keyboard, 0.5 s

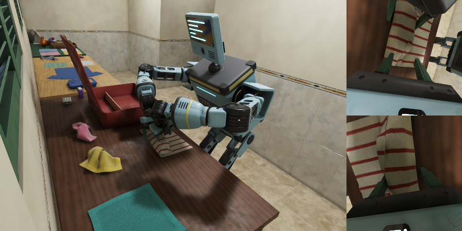R -71 633 976, 19 94 -28, -84 1 -54, 85. L -12 557 873, 10 88 46, 79 -35 50, 55. Base. Camera 654, 3 45 89, 100 -6 0

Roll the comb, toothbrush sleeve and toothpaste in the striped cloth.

R> x6
